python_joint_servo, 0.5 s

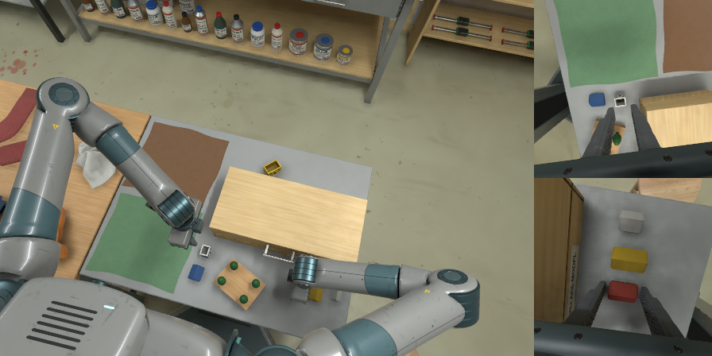R joints 68 53 -122 133 -137 67 3, 327 -268 15, 0 0 -100, -100 0 0, 65. L joints 93 20 -120 136 -110 68 30, 364 73 163, 0 0 -100, 100 1 0, 31. Torso joints 838. Base. Camera 137 -209 1265, 39 10 -92, 26 -97 0
right.servo_j([1.182, 0.931, -2.128, 2.313, -2.394, 1.163, 0.060])
right.gripper.move(0.065)
left.servo_j([1.623, 0.346, -2.093, 2.375, -1.921, 1.194, 0.525])
left.gripper.move(0.031)
torso.move(0.838)
base.move(0.000, 0.000, 0.000)

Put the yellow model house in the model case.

right.servo_j([1.336, 0.990, -2.096, 2.466, -2.243, 1.257, 0.050])
left.servo_j([1.625, 0.346, -2.093, 2.376, -1.920, 1.194, 0.525])
